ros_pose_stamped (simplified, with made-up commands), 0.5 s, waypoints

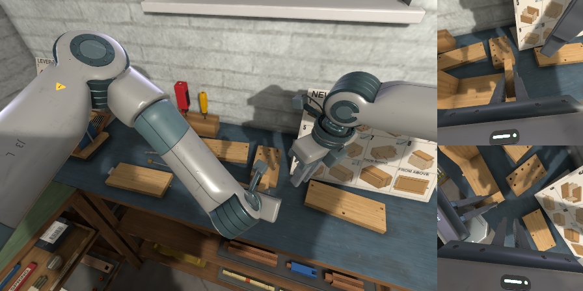R 602 -143 178, 10 10 -99, 70 -71 0, 19. L 589 -55 100, 69 -14 -71, -15 -99 5, 19. Base. Camera 226 -61 636, 67 24 -70, 30 -95 -4
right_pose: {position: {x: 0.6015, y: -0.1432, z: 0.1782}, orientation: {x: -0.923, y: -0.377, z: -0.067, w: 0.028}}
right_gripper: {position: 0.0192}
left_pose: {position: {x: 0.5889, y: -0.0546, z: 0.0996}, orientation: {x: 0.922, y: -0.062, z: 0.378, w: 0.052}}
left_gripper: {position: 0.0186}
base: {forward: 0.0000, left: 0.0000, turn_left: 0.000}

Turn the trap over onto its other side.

right_pose: {position: {x: 0.6016, y: -0.1426, z: 0.1784}, orientation: {x: -0.923, y: -0.377, z: -0.067, w: 0.028}}
left_pose: {position: {x: 0.5867, y: -0.0560, z: 0.0676}, orientation: {x: 0.922, y: -0.080, z: 0.378, w: 0.038}}
left_gripper: {position: 0.0001}
